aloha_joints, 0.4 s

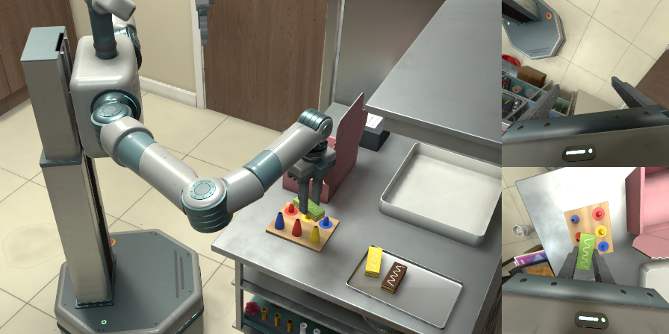R joints 95 63 -82 101 -87 101 -84, 577 -430 957, 1 -1 -100, 85 53 0, 34. L joints 17 110 -2 126 115 -91 33, 359 483 1037, 0 0 -100, 0 100 0, 128. Torso joints 612. Base. Camera 254 -1599 2040, 11 78 -62, 99 -13 0
[0.299, 1.918, -0.030, 2.203, 2.005, -1.593, 0.580, 1.00, 1.652, 1.099, -1.438, 1.760, -1.512, 1.763, -1.459, 0.27, 0.612, 0.000, 0.000, 0.000]

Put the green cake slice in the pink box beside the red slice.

[0.295, 1.919, -0.027, 2.201, 2.006, -1.593, 0.579, 1.00, 1.646, 0.925, -1.437, 1.863, -1.473, 1.741, -1.532, 0.26, 0.611, 0.000, 0.000, 0.000]
